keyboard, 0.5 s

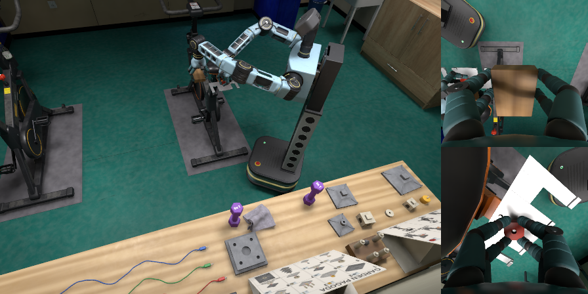R 74 1127 1466, -4 99 10, 80 10 -59, 8, tips 19 -13 130, 19 12 130, -19 11 129, -19 -13 130. L -89 976 1320, 0 100 0, -95 0 -31, 64, tips 19 40 131, 19 -40 131, -19 -40 131, -19 40 131. Base. Camera 1206, 3 78 62, 100 -4 0

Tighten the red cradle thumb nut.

R> k3 e59 j7 x8 thumb 0 -2 1 index 0 2 1 middle 0 3 2 ring 0 -2 1 L> x15 middle 0 -1 1 ring 0 1 0
